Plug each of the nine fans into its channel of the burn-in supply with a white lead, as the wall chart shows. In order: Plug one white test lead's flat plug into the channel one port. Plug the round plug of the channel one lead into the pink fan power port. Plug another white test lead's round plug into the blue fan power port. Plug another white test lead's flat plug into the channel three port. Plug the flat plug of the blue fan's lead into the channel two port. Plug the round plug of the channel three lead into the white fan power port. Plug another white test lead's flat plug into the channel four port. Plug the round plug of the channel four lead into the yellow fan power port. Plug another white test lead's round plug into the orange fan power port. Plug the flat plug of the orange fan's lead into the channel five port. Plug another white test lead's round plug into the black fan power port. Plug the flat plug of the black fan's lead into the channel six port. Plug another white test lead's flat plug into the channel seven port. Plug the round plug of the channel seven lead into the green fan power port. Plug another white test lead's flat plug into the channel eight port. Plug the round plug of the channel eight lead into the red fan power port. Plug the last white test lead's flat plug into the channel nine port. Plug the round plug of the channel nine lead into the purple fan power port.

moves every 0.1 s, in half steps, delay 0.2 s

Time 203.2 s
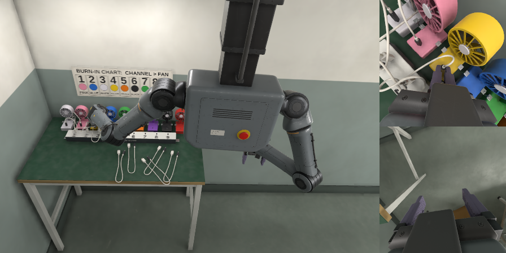C540 R606776509500600500600500495094e638718435 L369778580465583544578500562011e426706481

hold
L503518496
L503514496
L504508498
L502504499
L502500499
L502496499
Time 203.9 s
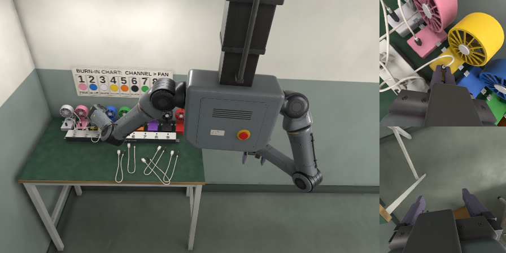C540 R606776509500600500600500495094e638718435 L369778580465583543578500562011e426706481

hold
hold
L502496499500500500514
L502496499500500500509
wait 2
